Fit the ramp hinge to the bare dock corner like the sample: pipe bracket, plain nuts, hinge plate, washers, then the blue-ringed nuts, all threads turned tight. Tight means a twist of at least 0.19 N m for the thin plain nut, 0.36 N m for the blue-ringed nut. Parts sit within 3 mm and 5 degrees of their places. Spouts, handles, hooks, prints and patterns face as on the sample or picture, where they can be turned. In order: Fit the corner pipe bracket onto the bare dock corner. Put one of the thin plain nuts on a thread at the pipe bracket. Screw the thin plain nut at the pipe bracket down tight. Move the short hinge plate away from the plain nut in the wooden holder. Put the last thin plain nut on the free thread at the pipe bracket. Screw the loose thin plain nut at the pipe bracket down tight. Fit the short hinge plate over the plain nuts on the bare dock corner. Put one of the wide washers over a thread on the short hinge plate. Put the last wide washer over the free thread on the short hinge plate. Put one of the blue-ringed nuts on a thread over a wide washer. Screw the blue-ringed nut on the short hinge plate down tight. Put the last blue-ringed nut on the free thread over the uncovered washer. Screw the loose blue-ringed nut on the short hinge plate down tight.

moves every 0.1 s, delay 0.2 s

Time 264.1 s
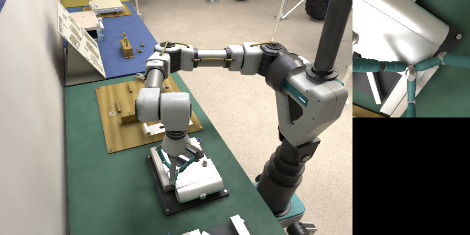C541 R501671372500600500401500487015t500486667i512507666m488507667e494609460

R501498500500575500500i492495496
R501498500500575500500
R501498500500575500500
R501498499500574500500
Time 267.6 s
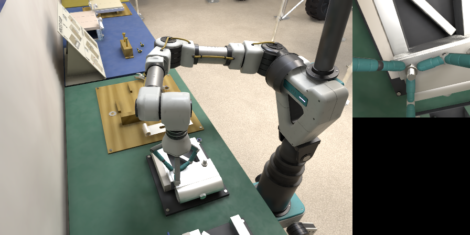C541 R501671372500600500597500476023t500482666i515509667m485508667e494606460

R502500499500426500500i501500500
R502499499500425500500m499501500
R501498499500425501500t500499500
R501499499500425501500
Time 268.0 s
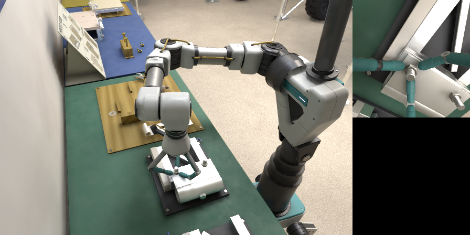C541 R501671372501600500580500560025t500482667i516510667m484509667e494607460

R501499499500426500500
R501499500500426500500
R501499500500426500500
R502499500500425500500e500500501
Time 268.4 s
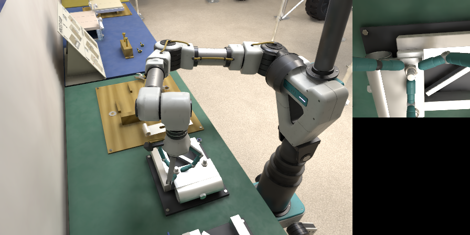C541 R501671372500600500502500600026t500481667i516510667m483509667e494608460

R502499499500425500500
R501499499500425500500
R501499499500426500500
R501499500500426500500
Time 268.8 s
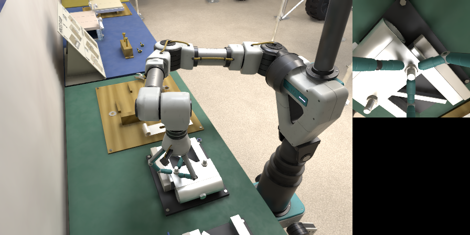C541 R501671372500600500423500564026t500481667i516509667m483509667e494608460

R501499499500426500500
R501499499500425500500
R501499499500425500500
R501499500500426500500
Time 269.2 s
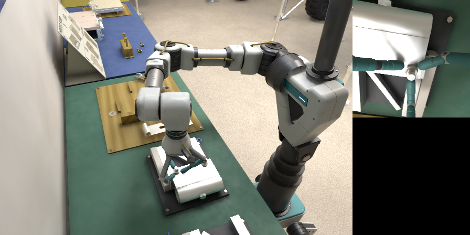C541 R501671372500600500402500480026t500481667i516509667m483509667e494609459

R501499500500430500500
R501499500500451500500
R501499499500474501500
hold
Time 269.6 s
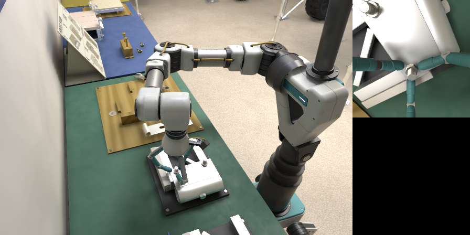C541 R501671372500600500447500415026t500481667i516509667m483509667e494610460

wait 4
R502499499
hold
hold
R501500500500503500500t500504500i496498500m504498500
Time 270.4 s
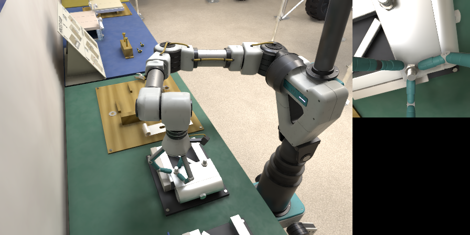C541 R501671372500600500454500411026t500481667i516510667m483509667e494610459

R501500500500508500500
R501500500500524500500t500504500m504498500
R502499499500541500500t500504500i496498500m504498500
R502499499500557500500t500504500i500500501m500500501e500497501
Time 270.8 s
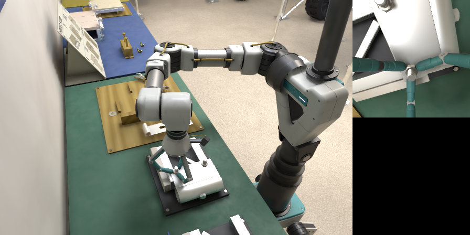C541 R501671372500600500445500417018t500485667i513508667m487508667e494610459

R501499499500567500500t500501499i499499499m502499499
R501499500500572500500t500503497i495497496m506497496
R501499500500574500500t500506496i491495495m509494494
R502499500500574500500t500507496i491495495m509494495
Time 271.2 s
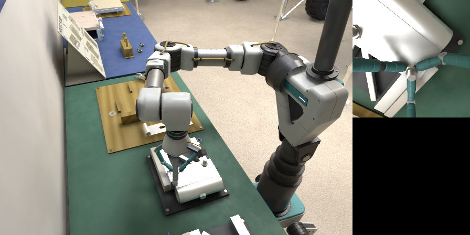C541 R501671372500600500403500476016t500486667i513507667m488508667e494609459

R502498499500575500500
R502498499500575500500i491496496
R501498499500575500500
R501498500500574501500
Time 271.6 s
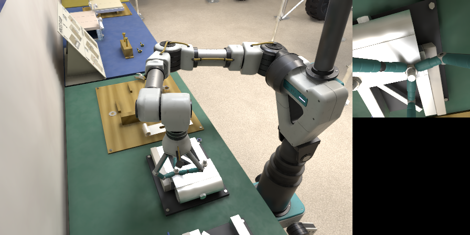C541 R501671372500600500421500561014t500487666i512506666m489507667e494609459

R501498500500574501500e500496502
R502498500500574501500
R502498500500575500500
R502498500500575500500
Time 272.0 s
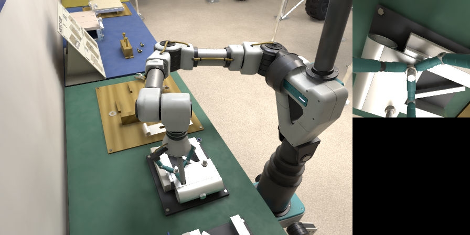C541 R501671372500600500498500600014t500487666i512506667m489507667e494608460

R501498500500575500500
R501498500500574501500
R501498500500574501500
R502498500500574501500e500495502
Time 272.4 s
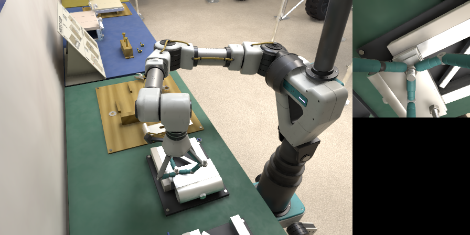C541 R501672372500600500577500564014t500486666i512506667m488506667e494608460

R502498500500575500500
R502498500500575500500
R502498500500575500500
R502498500500575501500
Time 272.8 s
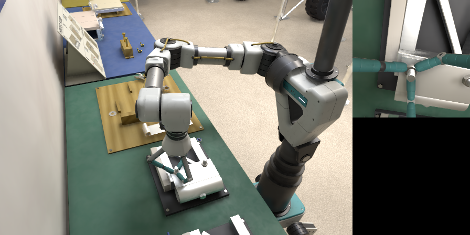C541 R501672372500600500598500480014t500486666i511506667m488506667e494606460

R502498500500570501500
R502498499500549500500
R502498499500526500500
hold
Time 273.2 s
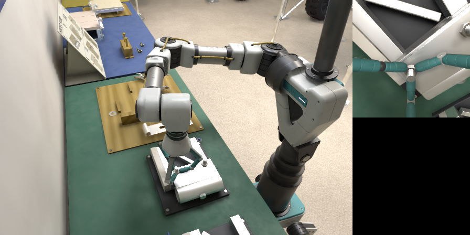C541 R501672372500600501552500415014t500487666i511507667m488506667e494605460

hold
hold
R501497500499496500500t500505497i494497496m507497496
R501497500499491500500t500502499i498499499m503499499
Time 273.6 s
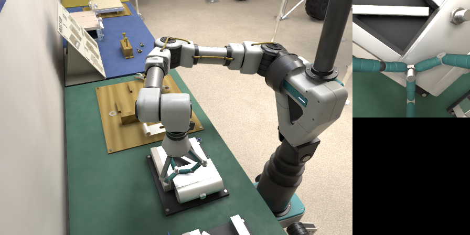C541 R501672372500600501545500411014t500487666i511507667m488506667e494605460

R502497500500476500500t500499500i501500500m499500500
R502498499500459501500t500498500i501500500m499500500
R502499499500443501500t500498500i502500500m499501500
R501499499500433500500t500498500i502501500m499502500
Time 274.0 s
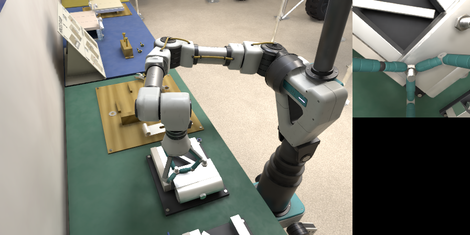C541 R501671372500600500566500425017t500485667i512507667m486507668e494605460

R501499500501428500500t500497500i502501500m498502500e500502500
R501499499501426500500m498502499
R501499499500426500500i502501499
R501500499500426500500i502501500
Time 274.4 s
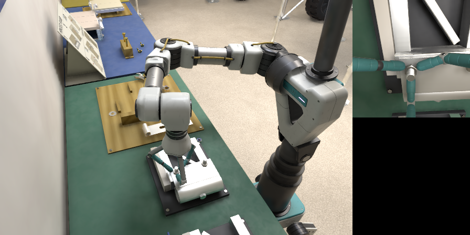C541 R501671372500600500600500498023t500481667i515508667m484509668e494606460

R501500500500426500500
R501499500500425500500
R502498500500425500500
R501499499500425500500
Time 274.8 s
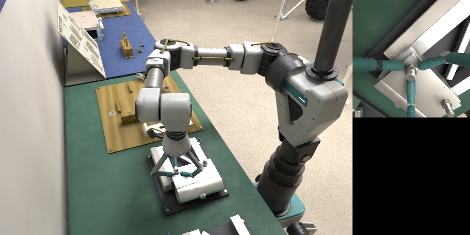C541 R501671372500600500564500577025t500481667i516509667m483509667e494608459

R501499499500426500500
R501499499500426500500t500500501m500500501
R501499500500426500500e500500502
R501499500500425500500
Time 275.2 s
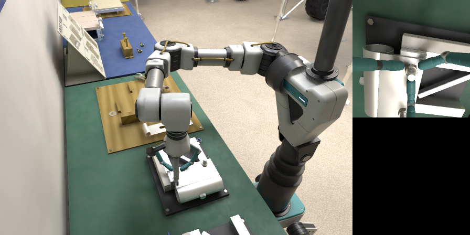C541 R501671372500600500480500598025t500481667i516509667m483509667e494609459

R501499500500425500500
R501499499500425500500
R501499499500426500500
R502499499500426500500
